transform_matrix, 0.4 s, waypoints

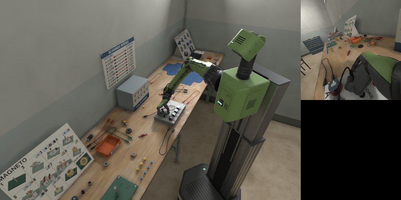R 254 -406 48, 4 75 -66, 100 -7 -2, 7, tips 19 31 106, 18 60 107, 7 44 63, -10 42 56. Base. Camera 795 569 1059, -32 -73 -61, -91 41 -1
matrix: 0.058 0.998 0.040 0.254 0.661 -0.068 0.747 -0.406 0.748 -0.017 -0.663 0.048; gripper: 0.007; thumb: 0.019 0.031 0.106; index: 0.018 0.060 0.107; middle: 0.007 0.044 0.063; ring: -0.010 0.042 0.056
base: 0.000 0.000 0.000

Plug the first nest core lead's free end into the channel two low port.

matrix: 0.047 0.998 0.031 0.253 0.648 -0.054 0.760 -0.416 0.760 -0.016 -0.649 0.055; gripper: 0.012; thumb: 0.018 0.027 0.106; index: 0.017 0.066 0.107; middle: 0.007 0.043 0.071; ring: -0.010 0.040 0.063
